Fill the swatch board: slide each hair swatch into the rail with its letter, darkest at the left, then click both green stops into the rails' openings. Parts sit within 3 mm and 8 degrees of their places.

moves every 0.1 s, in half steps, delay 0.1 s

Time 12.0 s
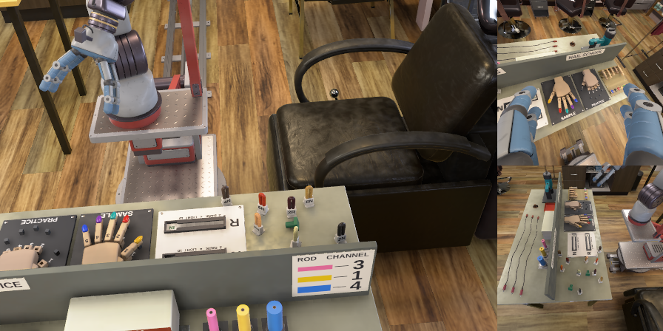C543 R402671487463572441408479532126t518426647i518574647m482574647r482426647e389604609

hold
R506504500500496500500t500504500i500496500m500496500r500504500
R516508499499490503500t500507500i500493500m500493500r500507500
R534518495497480503500t500510500i500490500m500490500r500510500
R554530490498470505500t500510500i500490500m500490500r500510500
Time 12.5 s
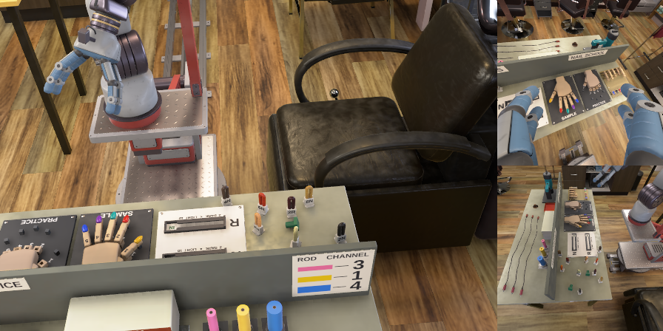C543 R404672487465571439406478528121t518431647i518568647m482568647r482432647e388604609

R568538489498462505500t500509500i500489500m500489500r500511500
R574540487498460505500t500507500i500489500m500489500r500511500
R576540488499460503500t500505500i500489500m500489500r500511500
R578542486499460503500t500505500i500489500m500489500r500511500
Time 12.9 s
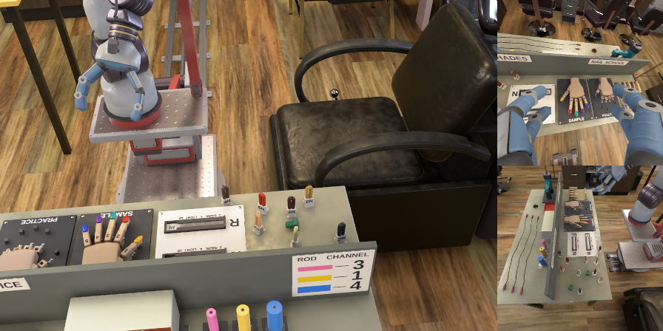C543 R418679484479569431403475504097t518443647i518555647m482555647r482445647e387603605

R578540486499460503500t500506500i500489500m500489500r500511500
R576542486501462502500t500507500i500489500m500489500r500511500
R576542486503464501500t500508500i500489500m500489500r500511500
R576540486503464501500t500509500i500489500m500489500r500511500
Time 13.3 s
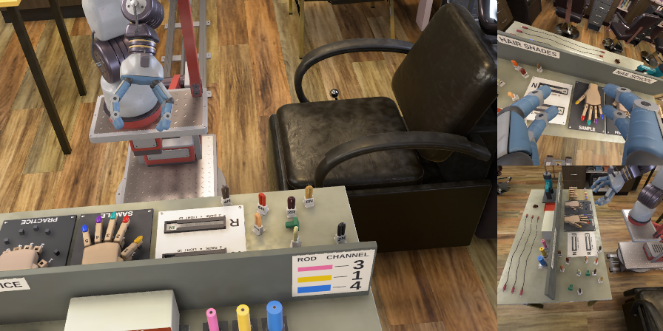C543 R434688481497569427406473479077t518450647i518543647m482543647r482457647e389601598

R576540486504464499500t500509500i500488500m500488500r500512500
R576540486504466499500t500509500i500488500m500488500r500512500
R577540484504466499500t500509500i500488500m500488500r500512500
R577540484506466498500t500510500i500488500m500488500r500512500
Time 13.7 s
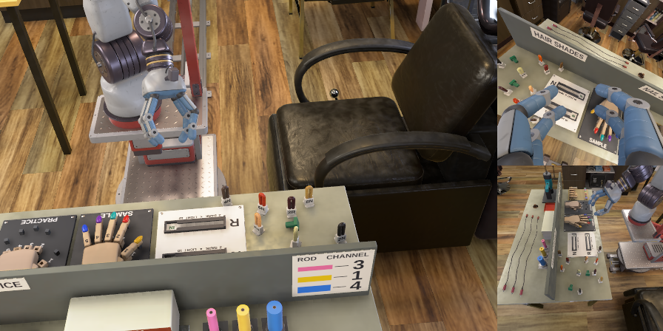C543 R450696478513570430414473456053t518461647i518529647m482529647r482471647e396600588

R577540484505468496500t500510500i500494500m500494500r500506500
R576540486505468496500t500511500i500495500m500495500r500505500
R578540486507468495500t500511499
R575540485506470494500t500504499i500494498m500494498r500506498
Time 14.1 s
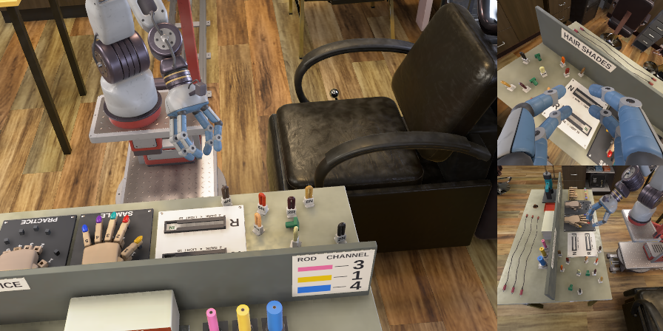C543 R467704475530573438426476437031t518473647i518521647m482521647r482479647e404599576

R577540484508470493500t500509496i500484494m500484494r500516494
R575540485506470494500t500502500i500501500m500501500r500499500
R576538482508468493500t500503499i500498499m500498499r500502499
R576538482508468493500t500506499i500495498m500495498r500505498
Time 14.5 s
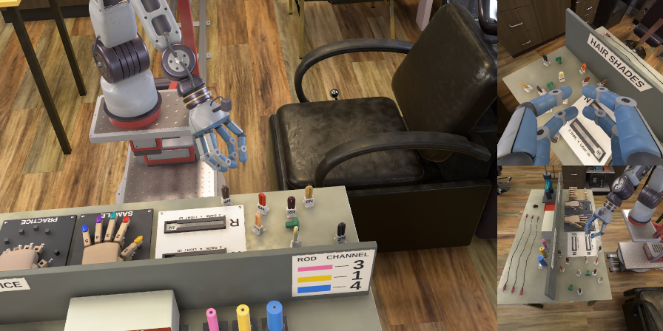C543 R483713472544574449440482422016t518481645i518513645m482513645r482487645e414601562

R577540484507470491500t500500501i500505501m500505501r500495501
R577540484507470491500
R576540482507470491500
R576540482507470491500
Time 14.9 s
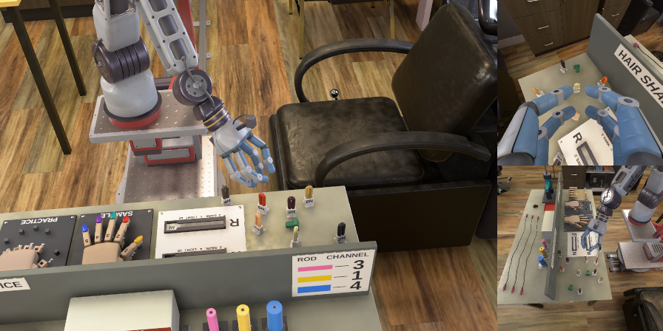C543 R499721469557574465458490410020t518481646i518517646m482517646r482483646e423607548

R577540484507470489500
R579540483507468489500
R578540481507468489500
R578540481504468488500
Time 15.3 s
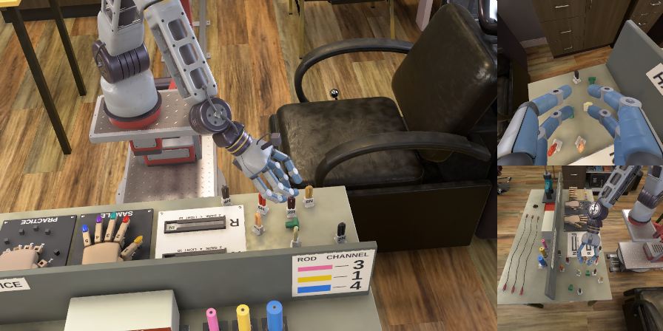C543 R515729466568571482478496403023t518480646i518519646m482519646r482481646e433615534

R576540482504468488500
R576540482504468488500
R576540482502468489500
R575540485502470487500
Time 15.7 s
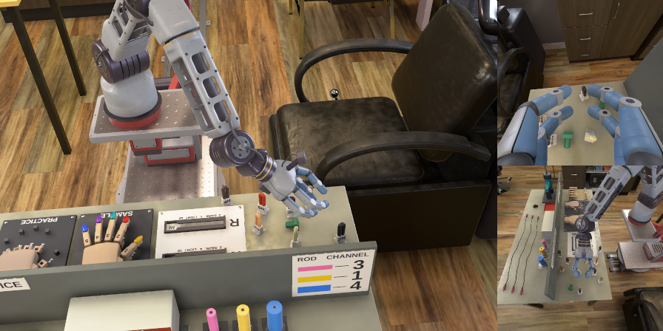C543 R531737463575566500500500400023t518480646i518519646m482519646r482481646e443628520

R563532487501474489500
R543522489499482492500
R523510494499490496500
hold
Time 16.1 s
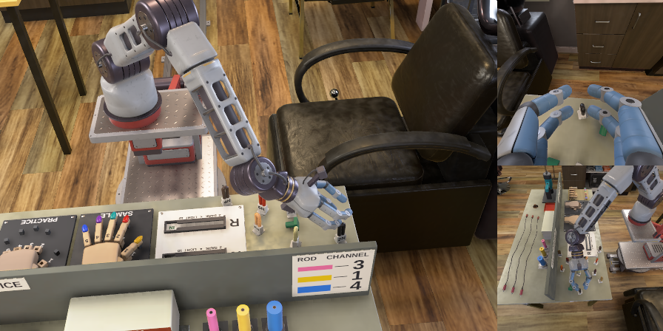C543 R542743461578561513516500401023t518480646i518519646m482519646r482481646e451641511

R502500499
hold
hold
R506514498
R512528498
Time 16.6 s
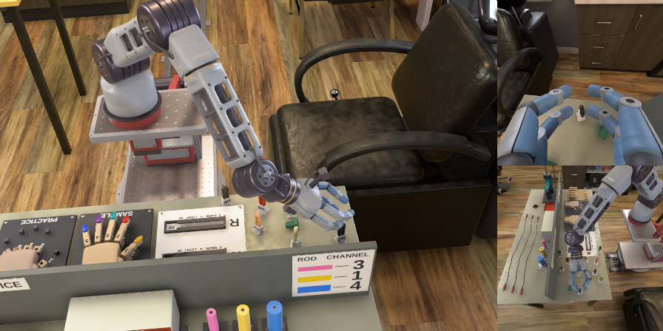C543 R543743461578561513517500401023t518480646i518519646m482519646r482481646e452643510

R516542499
R515544499
R510542499
R506532498
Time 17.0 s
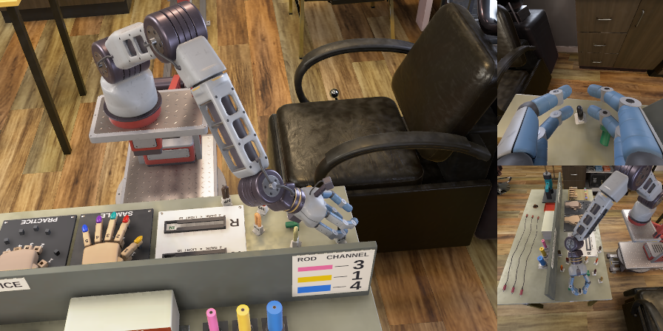C543 R546751460578561513517500401023t518480646i518519646m482519646r482481646e455648508

R502516499
hold
hold
R500500500
hold
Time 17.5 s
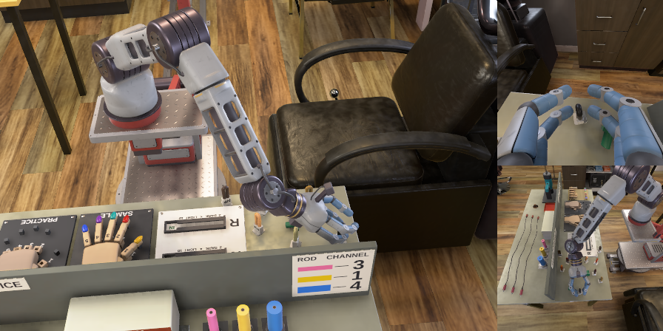C543 R546754460578561513517500401023t518480646i518519646m482519646r482481646e456651507

Rm500489497r500512497
hold
Rm500489497r500511497
Rm500490497r500510497
Rm500490496r500511495
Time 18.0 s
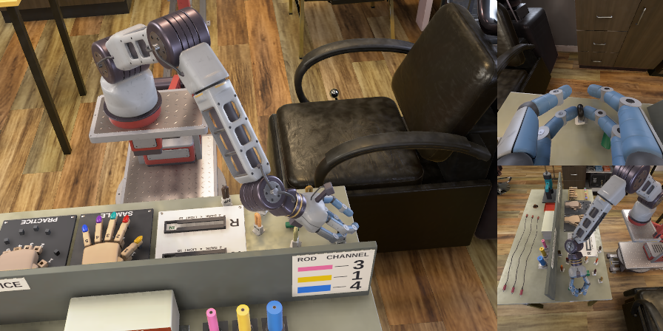C543 R546754460578561513517500401023t518480646i518519646m482511644r482490644e456651507

Rm500490496
hold
hold
Rr500510496
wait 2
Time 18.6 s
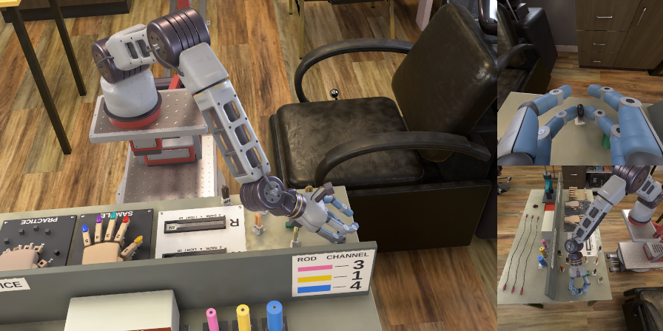C543 R546754460578561513517500401023t518480646i518519646m482510644r482491644e456651507

R500480500
R498458501
R493424498
R482410498502502499500
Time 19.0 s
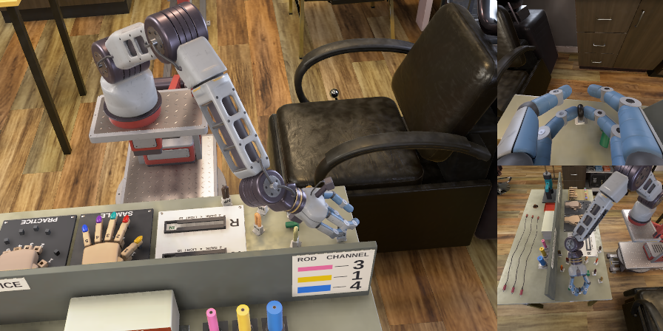C543 R546749460578561513517500401023t518480646i518519646m482510644r482491644e455648508

R456410494
R427434491500504500500
R402462487500506500500
R392484489500506500500
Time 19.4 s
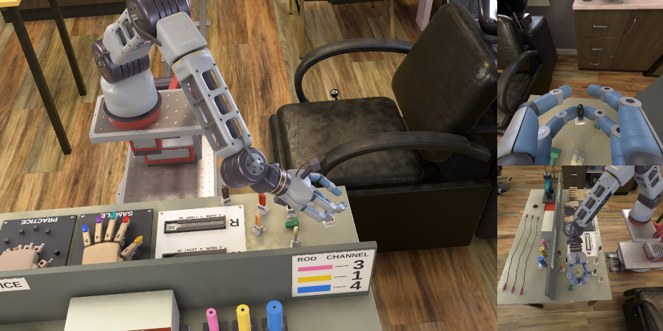C543 R535733459578561511514500401023t518480646i518519646m482510644r482491644e447637513

R387496486500506500500
R385498487500506500500
R385500487502506499500
R385500487502504499500
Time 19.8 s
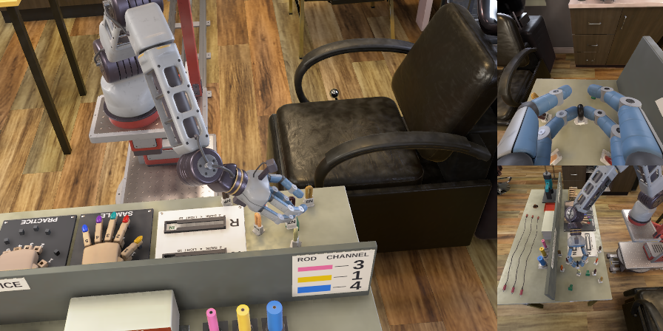C543 R512732456579561508510500400023t518480646i518519646m482510644r482491644e435629513

R385500487501504502500
R385500487501506502500
R385500487500506500500
R385500487500506500500
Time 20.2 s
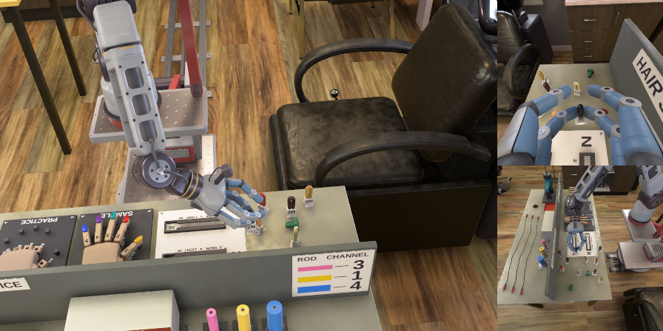C543 R489732453579561505506500400023t518480646i518519646m482510644r482491644e422626513

R385500487500506500500
R387500486501506502500
R387502484501506502500
R387504486500504500500
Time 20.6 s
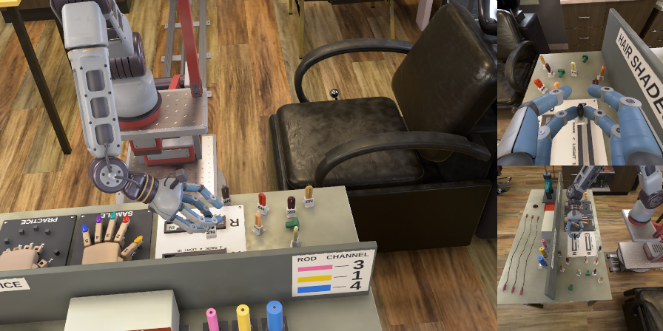C543 R465732451579561501501500400023t518480646i518519646m482510644r482491644e410624513

R394520486500504500500
R408536490500504500500
R436556493
R463566496500502500500
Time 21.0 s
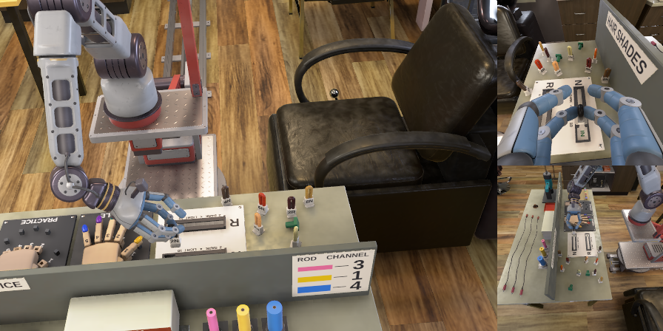C543 R445737448580560499498500400023t518480646i518519646m482510644r482491644e399625510

R487560498
R496542499
R500520500
R500508500
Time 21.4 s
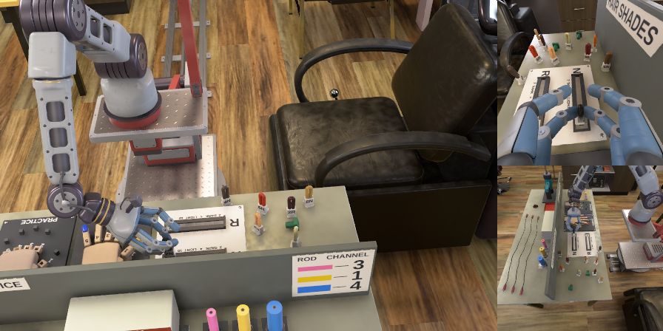C543 R442748448580560498498500400023t518480646i518519646m482510644r482491644e396632503

hold
hold
R496498501501498502500
R494498502499496503500
R494498502
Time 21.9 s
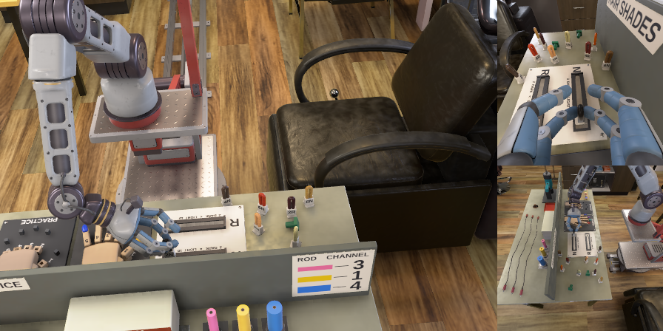C543 R442748448579561499498500400023t518480646i518519646m482510644r482491644e396632503

hold
hold
hold
R499500498500498500500
R499502498500496500500
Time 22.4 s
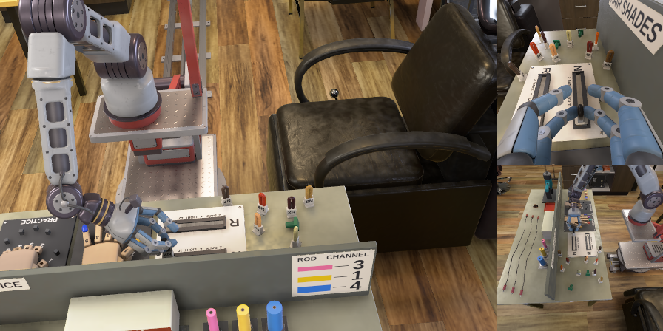C543 R441748448579561499500499400023t518480646i518519646m482510644r482491644e396632503

R499506498
R502510499
R502512499
R500512500
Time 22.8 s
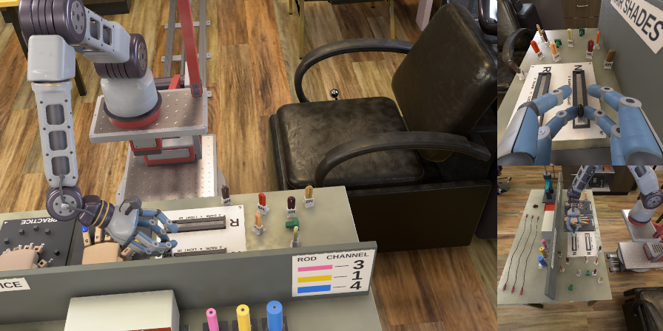C543 R441749448579561501501499400023t518480646i518519646m482510644r482491644e396633502

R498512501
R500512500
R500512500
R499510498
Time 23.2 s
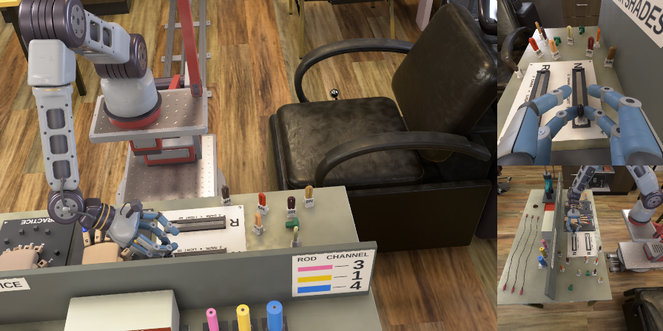C543 R441751448579561501501499400023t518480646i518519646m482510644r482491644e395635501

R499508498
R500508500
R500500500
hold
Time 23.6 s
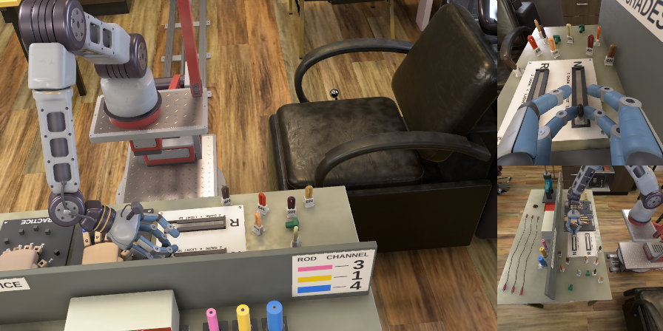C543 R441753448579561501501499400023t518480646i518519646m482510644r482491644e395636500

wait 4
Rm500494498r500506498
Rm500499500r500501500
Rm500501500r500499500
Rt500499500i500501500
Rt500498500i500502500m500501500r500499500
Rt500498500i500503500m500501500
